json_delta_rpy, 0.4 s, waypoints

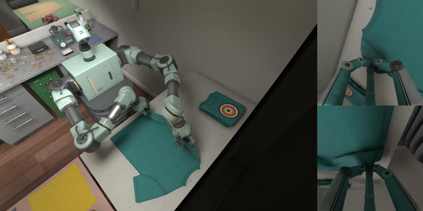R 364 101 79, 0 42 -91, -86 46 21, 0, tips 0 -12 146, 3 3 148, -6 1 149. L 697 100 115, 36 14 -92, -43 -86 -29, 3, tips 0 11 144, 7 -3 142, -8 -4 143. Base. Camera 896 -237 901, -48 39 -78, 69 72 -6

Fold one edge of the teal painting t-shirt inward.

{"right": {"position": {"x": -2.7, "y": -2.1, "z": -0.2}, "rotation": {"roll": 0.0, "pitch": 0.1, "yaw": 0.0}, "grip": 0.36, "thumb": {"thumb_x": 0.0, "thumb_y": 30.0, "thumb_z": -21.7}, "index": {"index_x": -39.1, "index_y": -23.7, "index_z": -42.5}, "middle": {"middle_x": 41.4, "middle_y": -21.4, "middle_z": -43.3}}, "left": {"position": {"x": 0.0, "y": -4.0, "z": -0.5}, "rotation": {"roll": 0.1, "pitch": -0.2, "yaw": 0.2}, "grip": 0.17, "thumb": {"thumb_x": 0.0, "thumb_y": -22.9, "thumb_z": -15.9}, "index": {"index_x": -28.0, "index_y": 15.8, "index_z": -25.0}, "middle": {"middle_x": 28.9, "middle_y": 15.9, "middle_z": -25.1}}}
